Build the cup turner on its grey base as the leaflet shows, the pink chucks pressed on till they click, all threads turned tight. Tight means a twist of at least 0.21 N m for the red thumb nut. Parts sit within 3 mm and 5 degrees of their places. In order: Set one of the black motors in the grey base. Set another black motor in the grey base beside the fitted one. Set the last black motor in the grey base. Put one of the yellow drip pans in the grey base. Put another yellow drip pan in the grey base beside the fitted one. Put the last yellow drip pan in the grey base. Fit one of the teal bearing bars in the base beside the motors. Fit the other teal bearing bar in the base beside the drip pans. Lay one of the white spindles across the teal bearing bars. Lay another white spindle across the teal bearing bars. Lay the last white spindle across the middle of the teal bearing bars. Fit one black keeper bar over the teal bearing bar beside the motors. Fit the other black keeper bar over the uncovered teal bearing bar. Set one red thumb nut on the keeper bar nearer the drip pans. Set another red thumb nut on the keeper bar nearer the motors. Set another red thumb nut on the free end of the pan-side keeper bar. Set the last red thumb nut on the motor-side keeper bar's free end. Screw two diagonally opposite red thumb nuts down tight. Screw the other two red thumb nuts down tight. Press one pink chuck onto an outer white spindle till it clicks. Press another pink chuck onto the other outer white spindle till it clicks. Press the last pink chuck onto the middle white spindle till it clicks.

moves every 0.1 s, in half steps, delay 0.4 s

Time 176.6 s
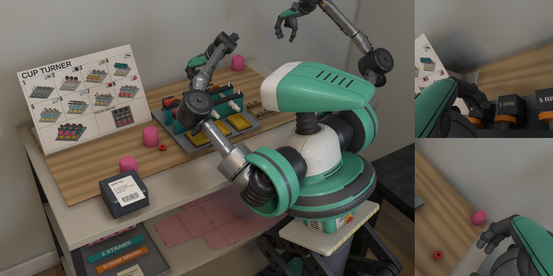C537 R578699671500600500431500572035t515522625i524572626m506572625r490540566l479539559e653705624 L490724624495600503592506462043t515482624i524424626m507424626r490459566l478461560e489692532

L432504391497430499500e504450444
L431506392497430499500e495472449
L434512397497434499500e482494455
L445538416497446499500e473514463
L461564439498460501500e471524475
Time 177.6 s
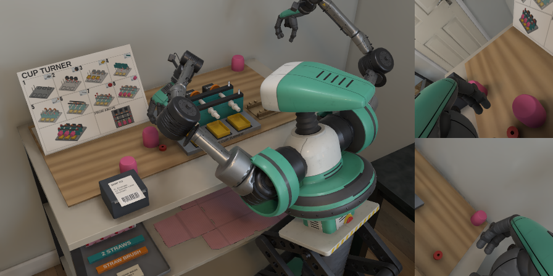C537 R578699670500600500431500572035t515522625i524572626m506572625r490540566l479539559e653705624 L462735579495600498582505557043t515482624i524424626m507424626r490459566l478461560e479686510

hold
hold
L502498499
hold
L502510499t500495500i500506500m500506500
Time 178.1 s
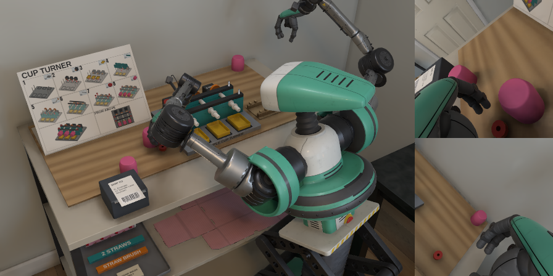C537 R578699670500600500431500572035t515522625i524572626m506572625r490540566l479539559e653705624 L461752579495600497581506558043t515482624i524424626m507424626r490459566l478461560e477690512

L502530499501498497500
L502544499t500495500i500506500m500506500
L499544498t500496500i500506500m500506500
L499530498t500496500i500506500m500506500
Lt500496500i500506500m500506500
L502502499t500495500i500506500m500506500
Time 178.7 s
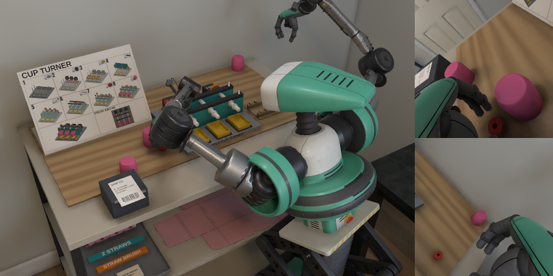C537 R578699670500600500431500572035t515522625i524572626m506572625r490540566l479539559e653705624 L461757579497600497581504559033t515478624i524430626m507430626r490459566l478461560e476693512

Lt500498500i500506500m500506500
L500502500t500496499i499503499m500502499
Lt500490497i499504498m499504497r500500498l501500498
Lt501484496i499506498m499505497r500500497
L500496500t501484496i499507498m499506497r500500497l501500497
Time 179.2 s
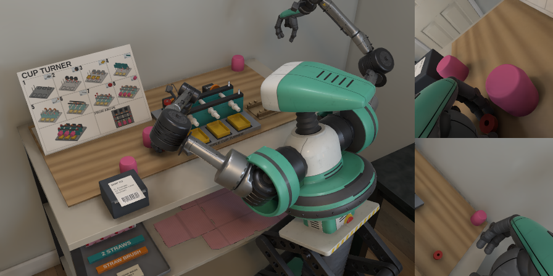C537 R578699670500600500431500572035t515522625i524572626m506572625r490540566l479539559e653705624 L461761578497600497580504559022t515475625i524438626m507438626r490459566l478461560e475694513

L500470500t502484496m500507497r500500497
L500438500i498508497r500500497l501499497e512472493
L502410499t501489497i499506498m500505498r500500497e516462488
L502398499r500500497l500500498e518462487
L500396500r500499497l500500498e518466491
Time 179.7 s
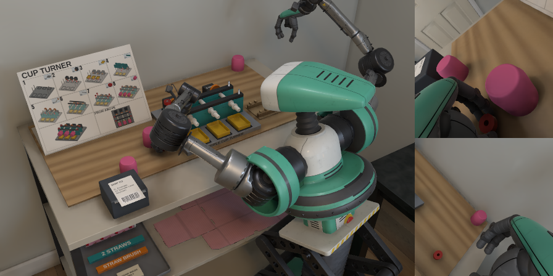C537 R578699671500600500431500572035t515522625i524572626m506572625r490540566l479539559e653705624 L461757579497600497581504559020t515473624i524438626m506438625r490459562l479461556e475694512

L501398502l500500498e523464496
L512398509500506500500e538450501
L530406519500514500500t501489498r500499498l500499499e543450509
L561438543500528500500e539466523
L586474565500540500500e533482536
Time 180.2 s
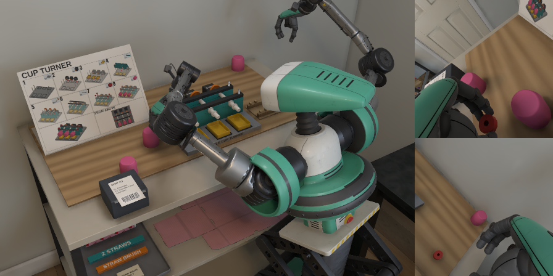C537 R578699670500600500431500572035t515522625i524572626m506572625r490540566l479539559e653705624 L461735579497600497581504559020t515473624i524439625m506438625r490459558l479460553e480685510

L601502579500548500500t501488497r500499499l500499499e532492546
L604508580500550500500e535494547
L606510579500550500500t501487497m500506498e536498548
L606510579500550500500t501486496i499507498e539500549
L606510579502548499500t501484496m500507498e536508553
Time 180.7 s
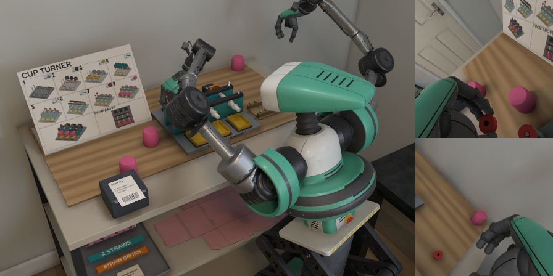C537 R578699670500600500431500572035t515522625i524572626m506572625r490540566l479539559e653705624 L477722591496600498593504536020t515474624i524439625m506438625r490458556l478459551e489677516

L606510579502548499500e535516554
L604510580502550499500m499508497e538516552
L601508579502550499500t502485496
L602510577502548499500e536532556
L597510572502544499500e529550560
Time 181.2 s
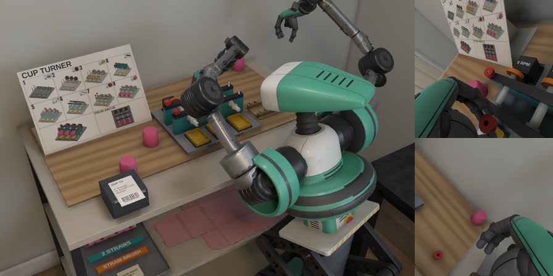C537 R578699670500600500431500572035t515522625i524572626m506572625r490540566l479539559e653705624 L504725610496600499600504494020t514473624i524438626m507437626r490457556l478459551e499678530

L575508560502536499500e523548549
L552506544502526499500e520532533
L528500523503514501500
Lt501488497i498507498m500507497
Lt501490497i498506498m500506497
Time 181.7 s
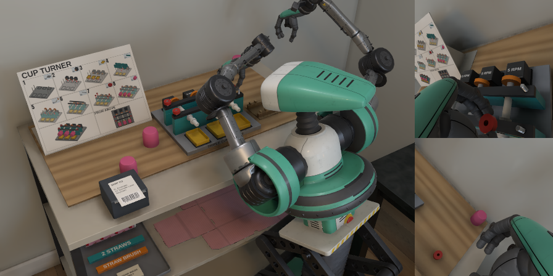C537 R578699671500600500431500572035t515522625i524572626m506572625r490540566l479539559e653705624 L528728629496600500590504456020t515473624i524438626m506438626r490457556l478459551e509686544

L497500499502500499500
Lm500505498
Lt501488498i499505499
L500502500
L500508500501500497500
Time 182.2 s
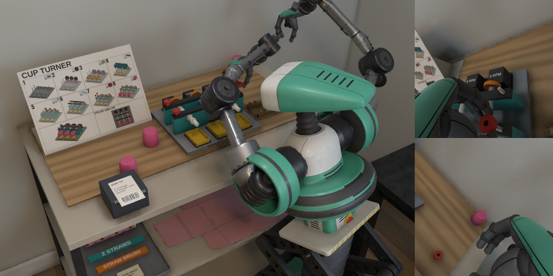C537 R578699670500600500431500572035t515522625i524572626m506572625r490540566l479539559e653705624 L532728632496600502587504451020t515474624i523439625m506438625r490457556l478459551e510688546

L500512500
L499512498
L499512498
L499512498
L500510500
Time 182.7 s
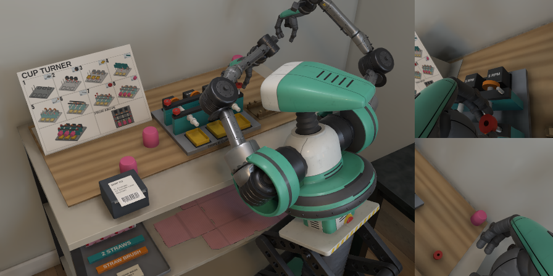C537 R578699671500600500431500572035t515522625i524572626m506572625r490540566l479539559e653705624 L532730632497600502587503450020t515473625i523438626m506438625r490457556l478459551e509689546

hold
hold
hold
L500504500502500499500
L499508498503500498500
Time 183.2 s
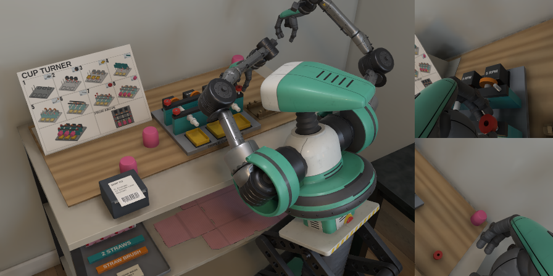C537 R578699670500600500431500572035t515522625i524572626m506572625r490540566l479539559e653705624 L532732632497600502587503451020t515473625i523438626m506438625r490457556l478459551e508690546

L499514498
L499514498
L502512499
L500504500
Lt501487497i499506498
Lt501486496i499507498m500506498
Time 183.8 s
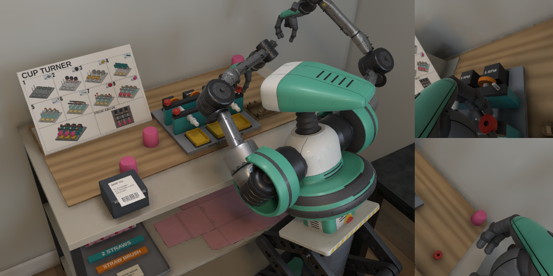C537 R578699670500600500431500572035t515522625i524572626m506572625r490540566l479539559e653705624 L532734632498600504587503451020t515474625i523438626m506438625r490457556l478459551e507691546

Lt501484496
Rt500496500i500504500m500504500 Lt500492498i500504499m500503499
Lt500501500i500499500m499500500
Lm500499500
Rt500498500 Lt500501500i499498500m500498500
Lt500502500i500498500m500497500
Lt500503500i500497500m500497500
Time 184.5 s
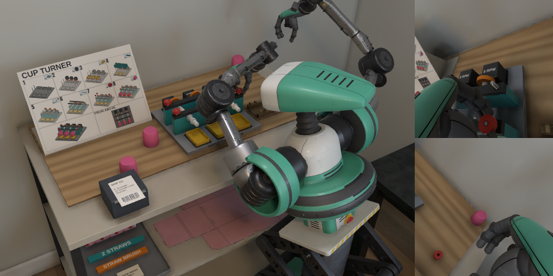C537 R578699670500600500431500572040t515519625i524575626m506575625r490540566l479539559e653705624 L532734632498600504587503451021t514474625i524438626m506438625r490457556l478459551e507691546

Lt500507500i500490500m500491500r500500503l500500502
Lt501507500i500489500m500490500r500501504l500501503
Lt501503500r500502507l501502506
hold
Lr499499503l500500503
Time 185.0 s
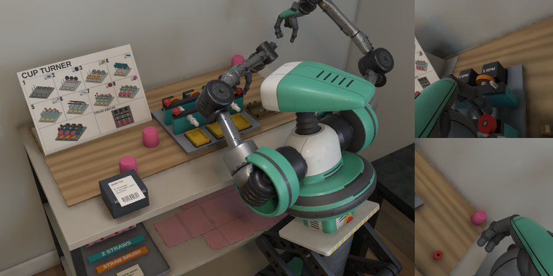C537 R578699670500600500431500572043t515518625i524576626m506576625r490540566l479539559e653705624 L532735632498600504587503451031t514479625i523433626m506432625r490457557l478459551e507691546

Lr500500502l500500502
Lr500500502l500500502
Lr500501502
L495486496500502500500
L489462490500506500500r500501501
R497510499500506500500 L466452474499516498500
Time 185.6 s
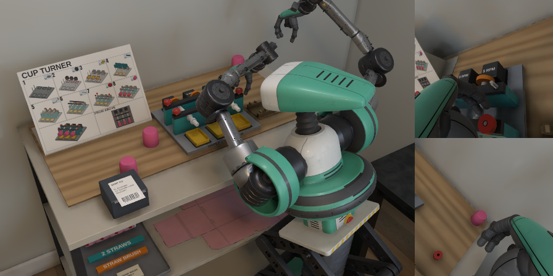C537 R578699670500600500431500572043t515518625i524576626m506576625r490540566l479539559e653705624 L532735632498600504587503451042t515482625i523425626m506425625r490459565l478460559e507691546

R491528501501518502500 L431462451499530498500e417484431
R481554504503536501500 L403476432499542498500e386496400
R474578507503552501500 L391482423499548498500e384510385
R470598509503564501500 L392484420497550499500e396526381
R468612512503570501500 L393482422498550501500e411536379
R467618511503574501500 L393482422498550501500e427544383
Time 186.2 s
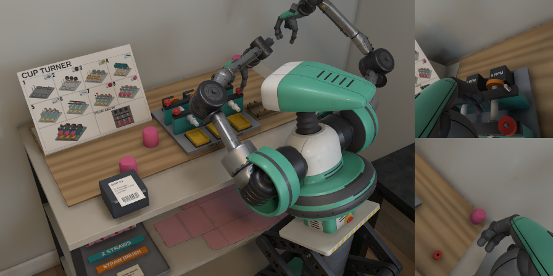C537 R577703671500600500437500578043t515518625i524576626m506576625r490540566l479539559e655706624 L523727625499600503579503438042t515482625i523425626m506425625r490460566l478460559e492688533

R464620510503576501500 L390482421496550500500e444546387
R465612512503574501500 L391482423496550500500e460542398
R468604510504568500500 L396484425496548500500
R475584508504556500500 L410484435498542501500
R483564506502542499500 L430492446498532501500
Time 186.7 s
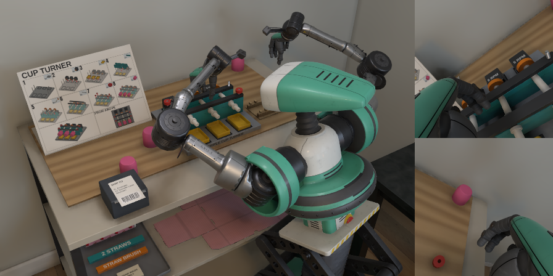C537 R569733674501600503496497600043t515518625i524576626m506576625r490540566l479539559e650709627 L493722604501600502541501409042t515482625i523425626m506425625r490460566l478460559e471697503

R490536506500526500500 L455494468498522501500
R497516502 L482496485
hold
L502498499
hold
